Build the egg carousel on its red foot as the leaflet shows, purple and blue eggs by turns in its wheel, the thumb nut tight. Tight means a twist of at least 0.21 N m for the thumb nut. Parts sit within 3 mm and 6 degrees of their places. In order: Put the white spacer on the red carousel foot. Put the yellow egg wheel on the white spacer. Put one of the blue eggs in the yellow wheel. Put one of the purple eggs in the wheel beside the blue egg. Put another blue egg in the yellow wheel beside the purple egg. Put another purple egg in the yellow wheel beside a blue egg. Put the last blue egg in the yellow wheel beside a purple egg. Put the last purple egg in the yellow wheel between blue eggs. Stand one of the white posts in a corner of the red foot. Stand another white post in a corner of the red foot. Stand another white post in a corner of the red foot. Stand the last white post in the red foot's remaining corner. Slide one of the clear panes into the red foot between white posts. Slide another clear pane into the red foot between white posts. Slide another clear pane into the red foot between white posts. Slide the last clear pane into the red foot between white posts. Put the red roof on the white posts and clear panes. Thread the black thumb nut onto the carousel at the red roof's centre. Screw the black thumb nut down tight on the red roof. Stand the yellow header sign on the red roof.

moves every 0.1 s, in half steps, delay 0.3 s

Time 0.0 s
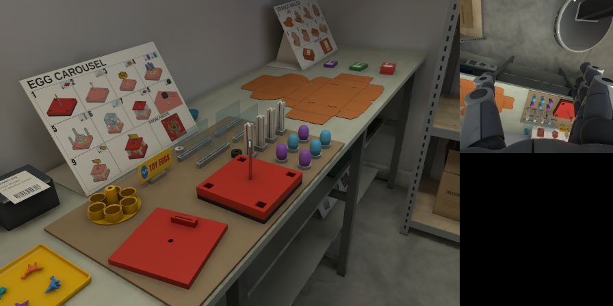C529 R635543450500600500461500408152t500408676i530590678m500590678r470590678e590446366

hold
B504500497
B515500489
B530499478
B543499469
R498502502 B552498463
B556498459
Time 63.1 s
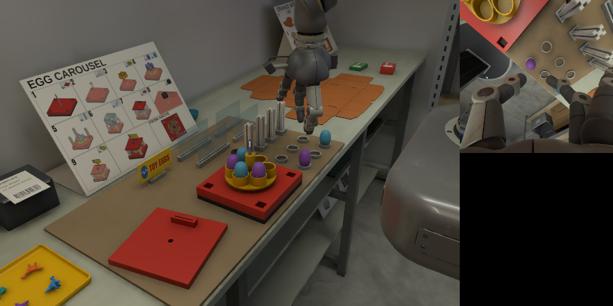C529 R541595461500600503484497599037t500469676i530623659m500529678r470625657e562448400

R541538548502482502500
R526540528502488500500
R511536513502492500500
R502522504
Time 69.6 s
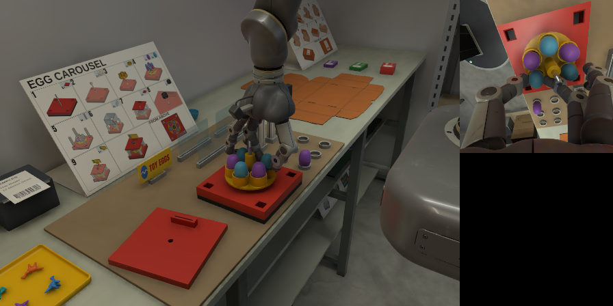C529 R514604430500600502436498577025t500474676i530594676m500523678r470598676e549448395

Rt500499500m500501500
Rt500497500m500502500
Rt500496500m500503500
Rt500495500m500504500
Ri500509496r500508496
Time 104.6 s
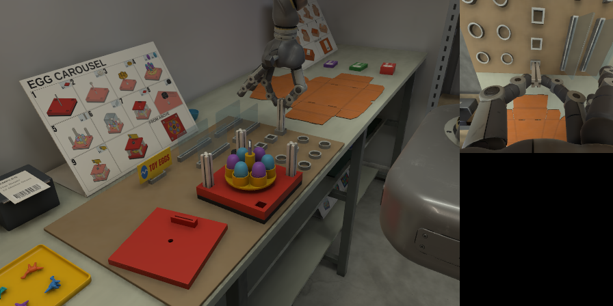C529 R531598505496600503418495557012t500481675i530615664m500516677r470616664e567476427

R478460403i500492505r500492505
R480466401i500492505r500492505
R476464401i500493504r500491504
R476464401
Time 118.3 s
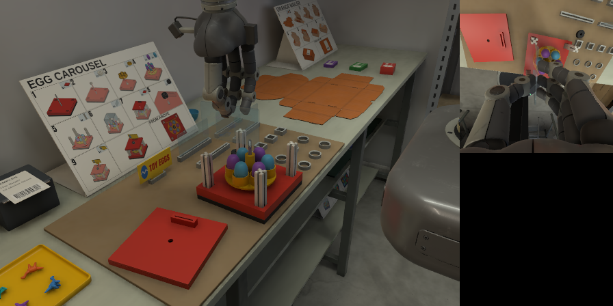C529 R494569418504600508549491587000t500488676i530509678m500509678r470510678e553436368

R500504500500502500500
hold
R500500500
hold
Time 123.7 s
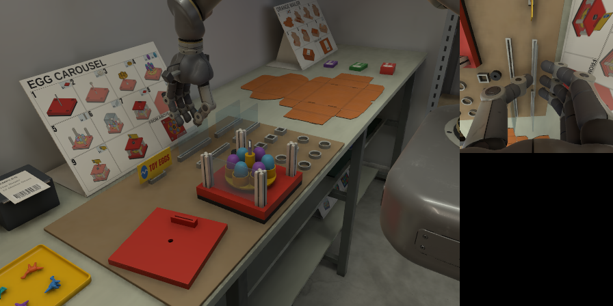C529 R469599482492600506419491558011t500482676i530517678m500516678r470516678e540482423

R500514500t500498500i500502500m500502500r500503501e500510508
R500528500e499518510
R500532500t500498500r500502500e496518508
R498524498502500500500e496512504
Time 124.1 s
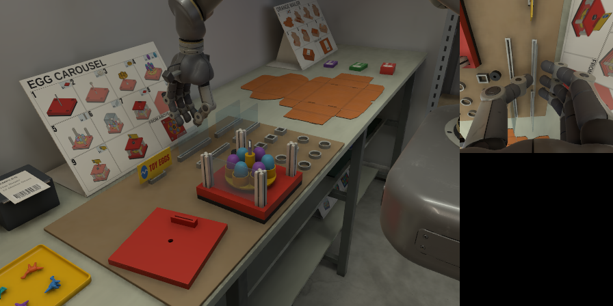C529 R469599482492599506419490557011t500482676i530517678m500516678r470516678e541481423

hold
R500502500
hold
hold
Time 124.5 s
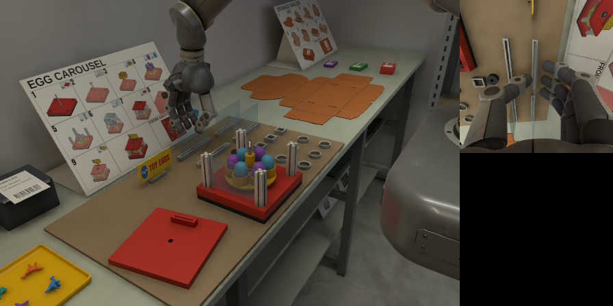C529 R469605482492599506419490558015t500480676i530519678m500518678r470518678e540485425

Rt500504500i500495500m500495500r500496500
Rt500505500m500494500
Rt500505500i500494500m500494500r500496500
Rt500505500i500494500m500494500r500495500
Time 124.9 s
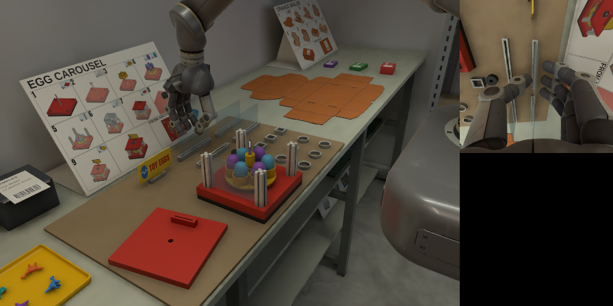C529 R469606482492599506419490557015t500480676i530518678m500518678r470518678e540485425

Rt500505500i500494500m500494500
Rt500505500i500494500r500495500
R500496500t500500499m500499499r500495500
R500478498t500502499i500498499m500497499r500501500
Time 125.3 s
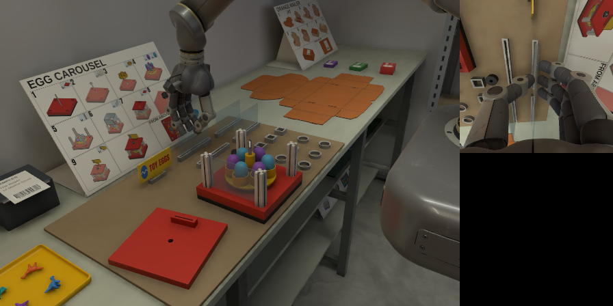C529 R469606482492599506419490557002t500485676i530511678m500511679r470513678e540485425

R504454494t500507497i500496498m500495498r500499499
R514438473t500513495i500494497m500493498r500497498
R525436450t500516493i500493497m500492497r500493497
R534442434m500491496
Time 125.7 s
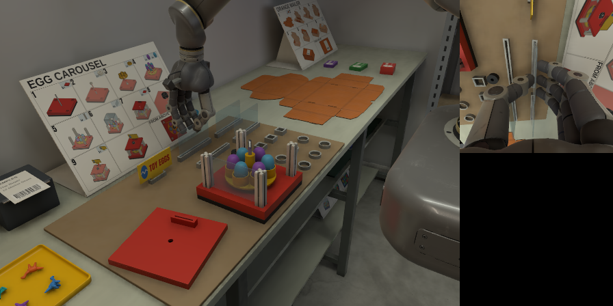C529 R469602482492599506419490557000t500485676i530509679m500509679r470510678e540484424

R542448425498500498500r500492497
R541452423
R541452423r500493497
R541452421
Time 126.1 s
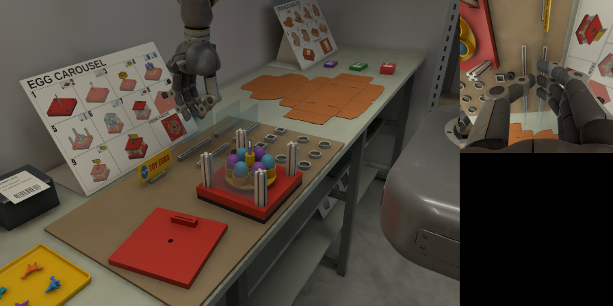C529 R475589470492599507419489557000t500488676i530508678m500509678r470510678e546469417

R541454423
R538460428
R532470436498500498500e529460452
R523492454e518480475
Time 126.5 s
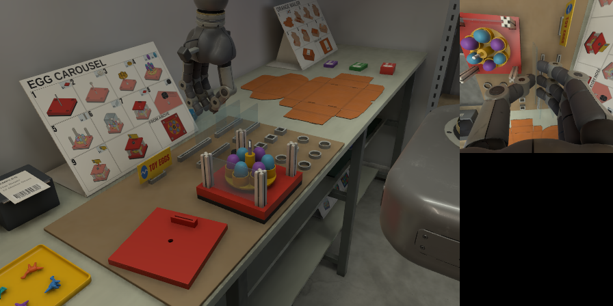C529 R484579453492599507419489557000t500488676i530508678m500508678r470510678e554453404

R514514475
R505516492
hold
hold
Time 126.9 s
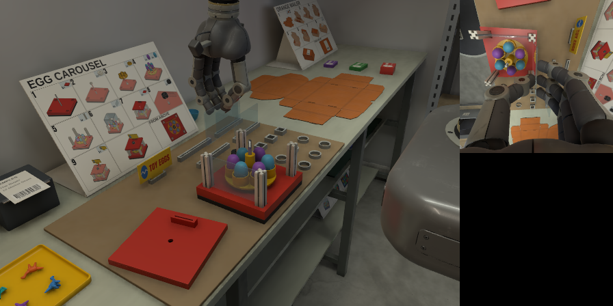C529 R491574441492599507419490557000t500488676i530508678m500508678r470510678e560444394

hold
R498502500500502500500
R498506500500506502500
R498512500
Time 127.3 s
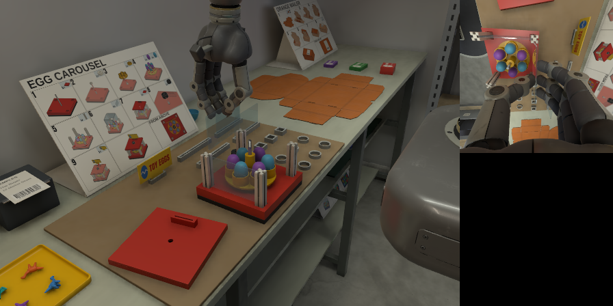C529 R491576440493600506419490557000t500488676i530508678m500508678r470510678e560445394

R500520500
R500530500
R500540500
R500550500
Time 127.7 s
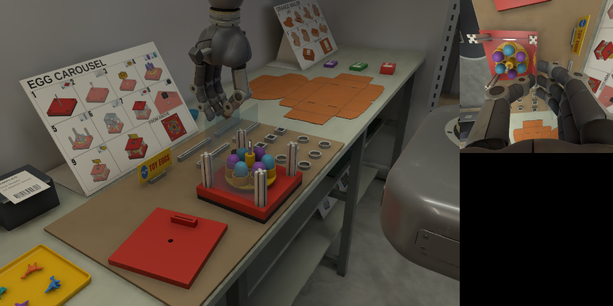C529 R490578440492599506420490559000t500488676i530508678m500508678r470510678e560445395

R500556500
R502554500
R500548498
R500536500
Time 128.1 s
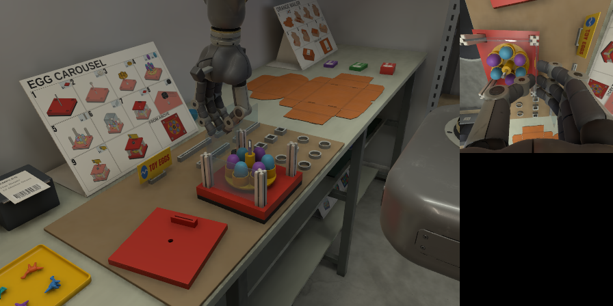C529 R491588440492600506420490560000t500488676i530508678m500508678r470510678e557449399

R500522500
R502510500
hold
hold
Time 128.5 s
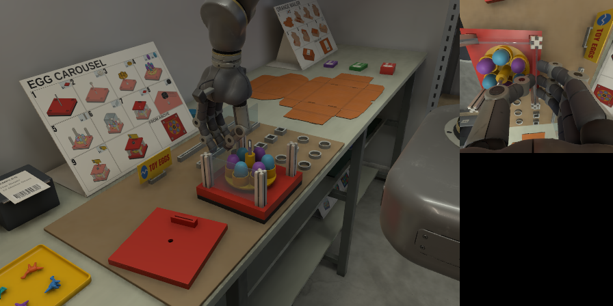C529 R491597440492599506420490559000t500488676i530508678m500508678r470510677e552453404

hold
Rt500507497i500496499m500496499r500497499
Rt500499500i500499500m500499500r500499500
Rt500498500i500501500m500501500r500501500
Rt500498500i500503500m500503500r500503500
Rt500497500i500504500m500504500r500504500
Rt500495500i500508500m500507500r500506500
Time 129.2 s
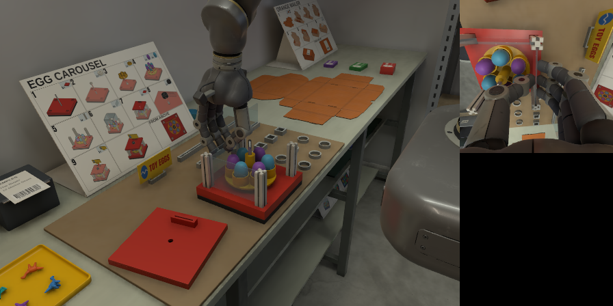C529 R491598440492599506420490559000t500487676i530508679m500509679r470510678e552454404

Rt500496500i500506500r500504500
Rt500498500
hold
hold
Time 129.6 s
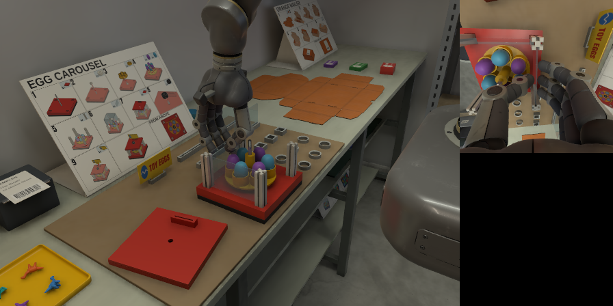C529 R491598440492599506420490559007t500483676i530513678m500513679r470514678e552454404

R500484502
R498456504
R500442528
R504448564
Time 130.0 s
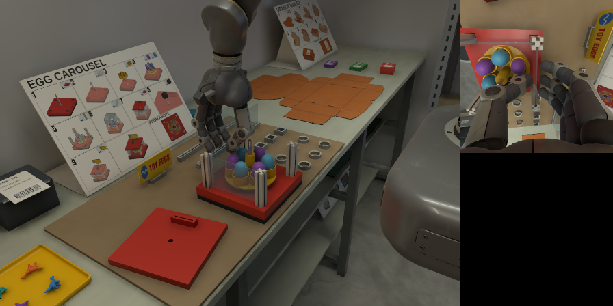C529 R491598440492599506420490559013t500481676i530516679m500517679r470516678e552454404

R504472592
R502498604500498500500e511540553
R503516606500498500500
R505524608
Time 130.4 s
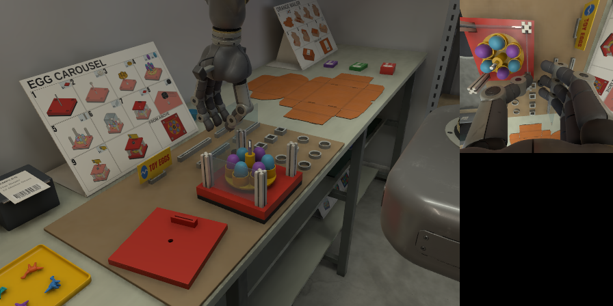C529 R491586450492599507420489559013t500481676i530517679m500517679r470516678e556451402

R503526608
R503524608502498500500
R504522602
R504520592
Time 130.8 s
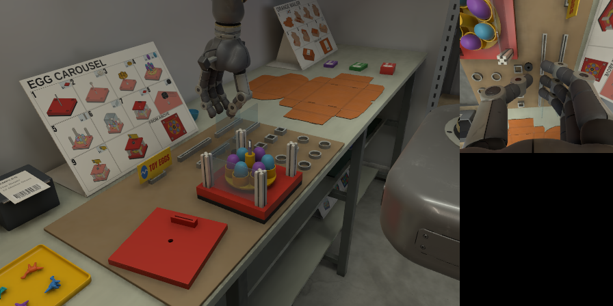C529 R491590473492600506420490559013t500481676i530517679m500517679r470516678e557462415

R503518582
R500516572
R500516566502498500500
R500516564
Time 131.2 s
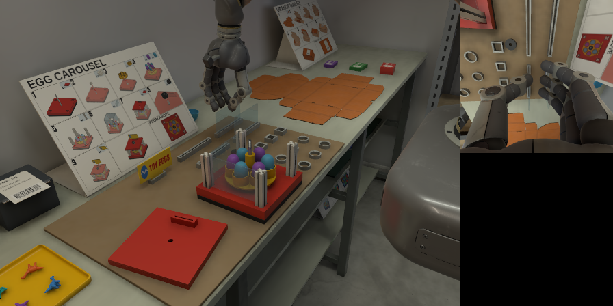C529 R492595495492600505419490558013t500481676i530517679m500517679r470516678e555476425

R502514558
R501510548
R502506532
hold
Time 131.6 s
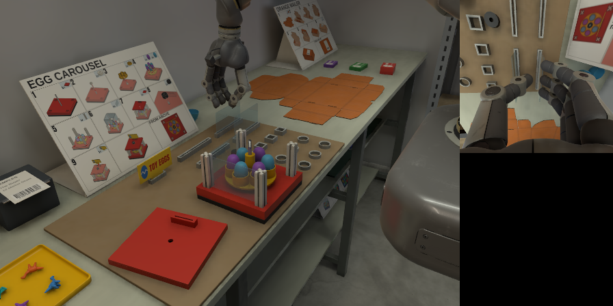C529 R492598510492600505419491557013t500481676i530517679m500517679r470516678e552490431

R500500502
hold
hold
R500514500t500498500i500502500m500502500r500502501
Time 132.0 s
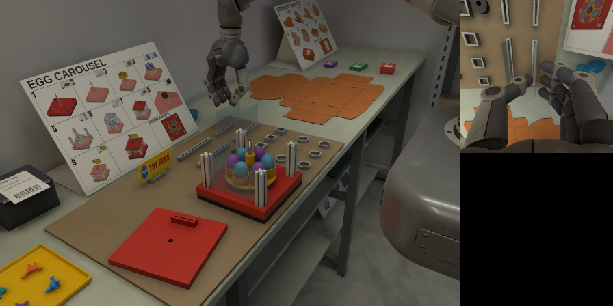C529 R493600515492600506419490557013t500481676i530517679m500517679r470516678e550498434

R500528500
R498530500m500501499r500502500
R498522502
R500512500
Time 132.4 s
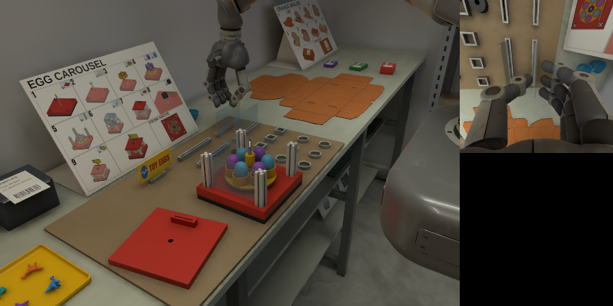C529 R493601515492600506419490557014t500481676i530517679m500518679r470517678e550498434

hold
hold
hold
Rt500506500i500494499m500496500r500495500
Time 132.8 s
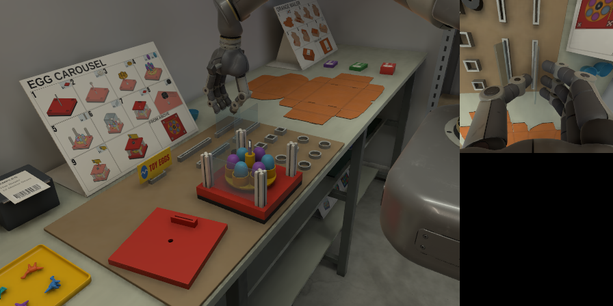C529 R493606516492600506419490557016t500479676i530518679m500518678r470518678e549501435

hold
Ri500494500m500496500r500495500
Rt500506500i500495500m500496500r500495500
Rt500505500i500495500m500496500r500495500
Rt500505500i500495500m500496500r500495500
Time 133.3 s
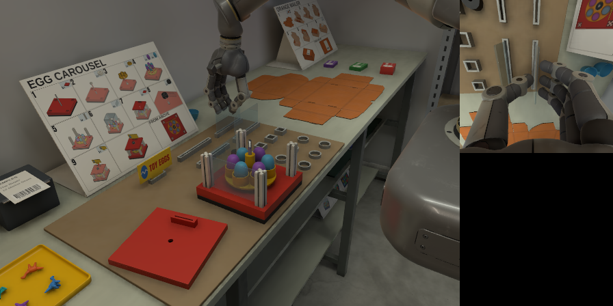C529 R493606516492599506419490557008t500484676i530514678m500515678r470515678e549501435

R500486500500498500500t500500499i500500499m500495500r500499500
R500464500500496500500t500500499i500500499m500495500
R504438492500486500500t500507497i500496498m500499499r500497498
R507414480500468498500t500514495i500493498m500497498r500494498e523446489
